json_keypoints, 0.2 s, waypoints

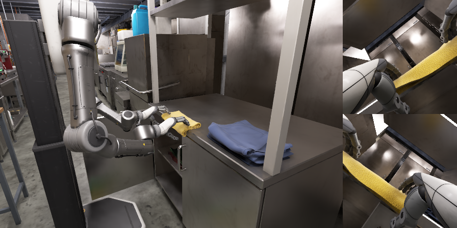R 494 -145 853, 78 4 -62, 62 3 79, 80, tips 11 3 133, 25 99 135, 7 99 135, -12 100 132. L 495 70 852, 79 -1 -62, -62 1 -79, 81, tips 11 -2 134, 25 -99 136, 6 -99 136, -11 -100 132. Base. Camera 19 -987 1280, 42 85 -32, 89 -45 -2
{"right": {"points": [399.7, -149.9, 927.2, 462.8, -146.4, 813.6, 524.8, -143.3, 892.3], "thumb": [10.8, 2.7, 133.5], "index": [24.7, 99.3, 135.4], "middle": [6.9, 99.2, 135.2], "ring": [-11.6, 99.7, 131.6]}, "left": {"points": [400.1, 70.7, 926.1, 463.5, 70.3, 812.4, 525.8, 69.7, 892.0], "thumb": [10.6, -2.1, 134.2], "index": [24.8, -99.4, 135.7], "middle": [6.5, -99.5, 135.6], "ring": [-11.4, -100.0, 131.6]}, "base": [0.0, 0.0, 0.000]}

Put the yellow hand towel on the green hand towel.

{"right": {"points": [412.6, -150.0, 927.5, 475.5, -146.5, 813.7, 537.7, -143.4, 892.6], "thumb": [11.0, 2.4, 133.5], "index": [24.7, 99.5, 135.4], "middle": [6.9, 99.4, 135.2], "ring": [-11.5, 99.8, 131.6]}, "left": {"points": [413.2, 70.5, 926.3, 476.6, 70.0, 812.6, 538.7, 69.3, 892.1], "thumb": [10.9, -2.1, 134.3], "index": [24.8, -99.1, 135.6], "middle": [6.4, -98.8, 135.6], "ring": [-11.4, -100.2, 131.6]}, "base": [0.0, 0.1, 0.000]}
